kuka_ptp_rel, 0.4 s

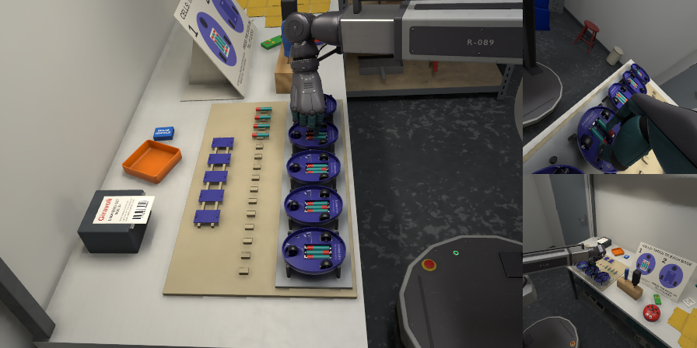R joints 20 84 94 27 -97 -116, 561 -108 65, 1 -12 -99, -12 99 -12, 9, tips 15 27 122, 15 68 123, 7 36 86, -9 30 76, -18 32 68. Torso joints 689. Base. Camera 546 790 778, 13 -71 -69, -99 -8 -10

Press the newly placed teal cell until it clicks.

PTP_REL {A1 -0.01, A2 -1.55, A3 2.3, A4 -0.08, A5 1.38, A6 -0.68}
GRIP(10.3)
SET_middle({middle_x -1.0, middle_y 1.1, middle_z 0.8})
SET_little({little_x -0.4, little_y 0.7, little_z 1.2})
